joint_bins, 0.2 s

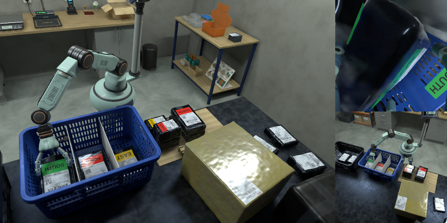R joints 69 50 78 63 41 -97, 341 -615 154, 59 -19 -78, 75 -24 62, 138, tips 0 -79 148, 65 38 147, -66 38 147. Torso joints 283. Base. Camera 1164 -757 1104, -52 58 -63, 70 71 8

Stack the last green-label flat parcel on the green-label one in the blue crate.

129 132 131 137 125 117 246 128 127 127 128 128 128 128 128 128 128 128 128 128
